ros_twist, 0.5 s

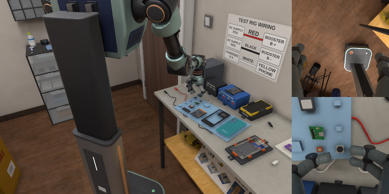R 528 -267 40, -1 0 -100, 46 89 -1, 29, tips 0 -24 129, 12 22 130, -12 22 130. L 540 308 251, 0 0 -100, 0 -100 0, 126, tips 0 75 145, 12 -74 147, -12 -74 147. Base. Camera -626 -538 775, 74 41 -54, 45 -89 -6

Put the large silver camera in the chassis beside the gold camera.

right_twist: {linear: {x: -0.001, y: -0.001, z: -0.004}, angular: {x: 0.00, y: 0.00, z: 0.00}}
right_gripper: {position: 0.029}
right_thumb: {thumb_x: 0.000, thumb_y: 0.000, thumb_z: 0.000}
right_index: {index_x: 0.000, index_y: 0.000, index_z: 0.000}
right_middle: {middle_x: 0.000, middle_y: 0.000, middle_z: 0.000}
left_twist: {linear: {x: 0.000, y: 0.000, z: 0.000}, angular: {x: 0.00, y: 0.00, z: 0.00}}
left_gripper: {position: 0.126}
left_thumb: {thumb_x: 0.000, thumb_y: 0.000, thumb_z: 0.000}
left_index: {index_x: 0.000, index_y: 0.000, index_z: 0.000}
left_middle: {middle_x: 0.000, middle_y: 0.000, middle_z: 0.000}
cmd_vel: {linear: {x: 0.000, y: 0.000}, angular: {z: 0.000}}
